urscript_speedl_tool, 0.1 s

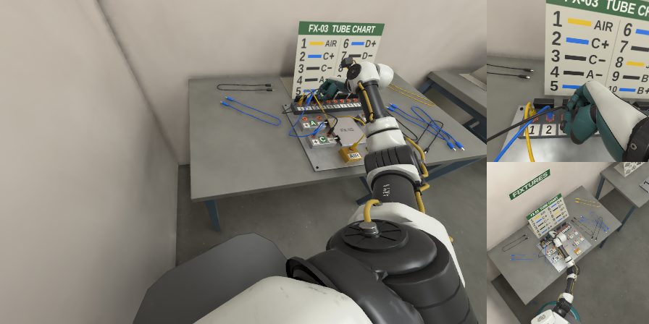R 357 420 634, -46 88 8, 16 -1 99, 0, tips 18 35 105, 20 50 106, 6 43 70, -10 41 62, -21 40 56. Base. Head -27 48. Camera 487, 6 83 55, 100 -7 0

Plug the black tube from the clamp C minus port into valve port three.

speedl(in_tool([0.021, 0.004, -0.051, -0.03, 0.00, -0.02]), a=5)
rq_move(255)
set_thumb([0.000, 0.000, 0.000])
set_index([-0.006, 0.020, 0.009])
set_middle([0.000, 0.000, 0.000])
set_ring([0.000, -0.003, 0.009])
set_little([-0.003, 0.000, 0.010])
set_base([0.000, 0.000, 0.00])
set_head([0.00, 0.00])
